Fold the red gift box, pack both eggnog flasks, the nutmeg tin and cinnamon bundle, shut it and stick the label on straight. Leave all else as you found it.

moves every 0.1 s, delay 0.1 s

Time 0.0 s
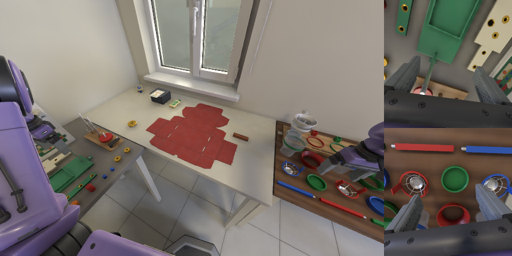C544 R639618308500600500403500525094e586521259 L358611332500600500403500525094e424521293 E514544

hold
E491505
E470517
E448529
E440534
E453526
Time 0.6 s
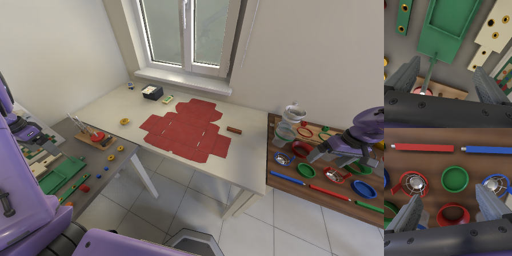C547 R631617321500600500401500516094e583520267 L350610320500600500401500516094e418520286 E509546

hold
hold
hold
hold
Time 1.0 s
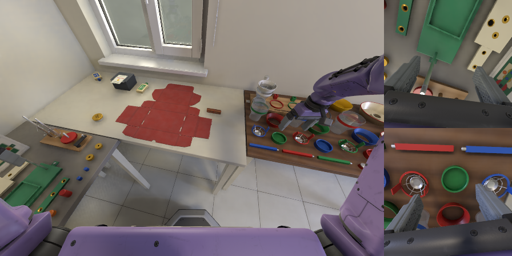C552 R615616341500600500400500500094e576518280 L337608296500600500400500500094e410519274 E500551

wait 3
R500497500 L500497500
R500492500e500492500 L500492500e500492500
R500484500e500484500 L500484500e500484500
R500477500e500476500 L500477500e500476500
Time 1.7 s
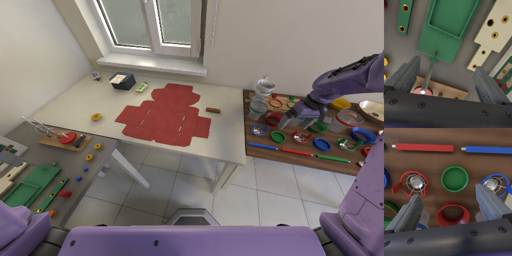C552 R615615342500600500400500500094e575519280 L337608295500600500400500500094e410519273 E500552

R500471500e500472499 L500471500e500472499
R500467500e499470498 L500467500e501470499
R500466500e499470498 L500466500e501470499
R500469500e499471499 L500469500e501471500
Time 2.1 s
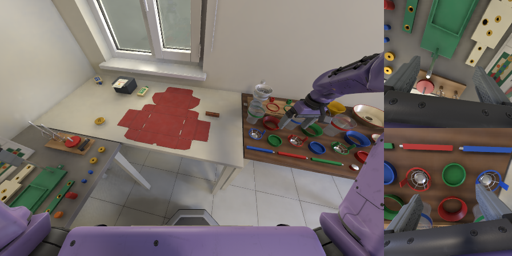C552 R614615342500600500400500500094e575518280 L337607295500600500400500500094e410518273 E500552

R500472500e500472500 L500472499e500472500
R500473500e500472500 L500473500e500472500
R500472500e500472500 L500472500e500472500
R500472500e500472500 L500472500e500472500
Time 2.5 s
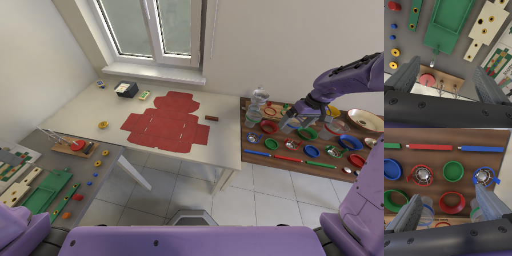C552 R614614342500600500400500500094e575519280 L337607295500600500400500500094e411519273 E500552

R500472500e500472500 L500472500e500472500
R500473500e500472500 L500473499e500472500
R500472500e500472500 L500472500e500472500
R500472499e500472500 L500472500e500472500
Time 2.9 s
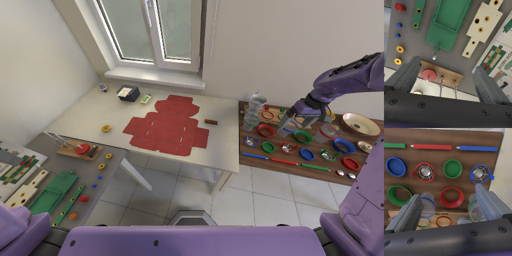C552 R614614342500600500400500500094e575519280 L337607295500600500400500500094e411519273 E500552

R500472499e500472500 L500472500e500472500
R500472500e500472500 L501472500e500472500
R500474500e501473501 L501474500e500473500
R500479500e501475502 L500479500e499474502
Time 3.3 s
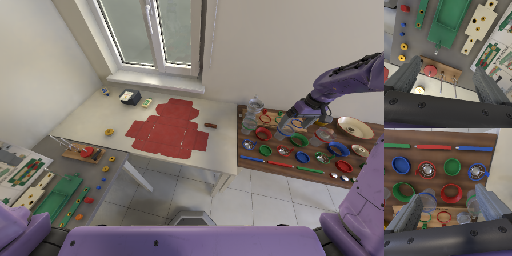C552 R614614342500600500400500500094e575519280 L337607295500600500400500500094e411519273 E500552

R501486500e501482503 L500486500e498481502
hold
hold
R500499500
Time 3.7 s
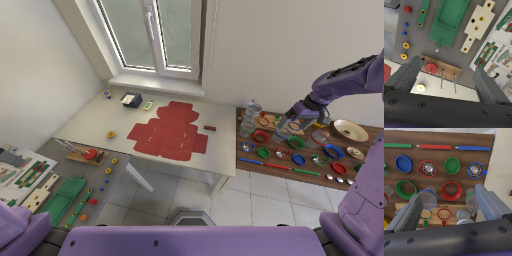C552 R615616342500600500400500500094e575518281 L337609295500600500400500500094e410519273 E500552

hold
hold
B500500502
B500500508
B500500517
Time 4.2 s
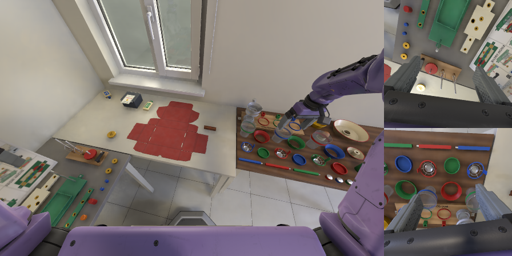C552 R615616342500600500400500500094e575518281 L337609295500600500400500500094e410519273 E500552

B500500528
R498499500 L498500498 B500500537
B500500546
R498499501 B500500554
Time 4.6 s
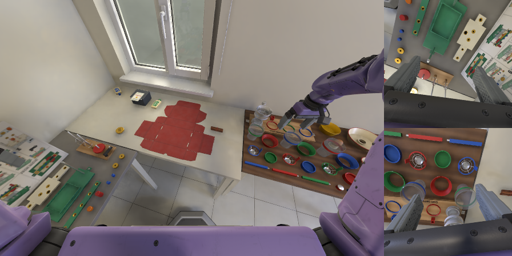C552 R614616342500600500400500500094e576518280 L337608295500600500400500500094e411519275 E500552

B500500562
L500500499 B500500569
R499500500 B500500574
B500500579
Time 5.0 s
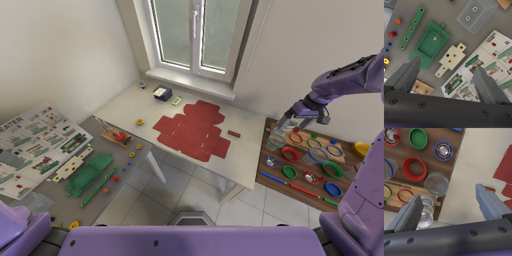C552 R614616342500600500400500500094e577518279 L337608295500600500400500500094e411519275 E500552

L499500499 B500500582
B500500585
L500499499 B500500586
R500499500 L500499499 B500500587
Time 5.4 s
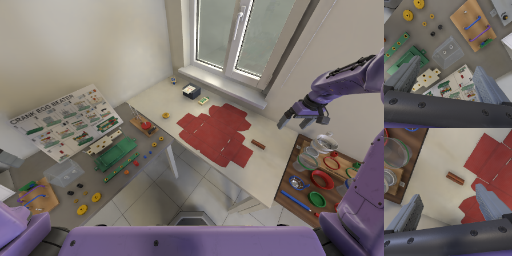C552 R614616342500600500400500500094e577518279 L337609295500600500400500500094e412519276 E500552

B500500586
B500500584
B500500580
B500500575
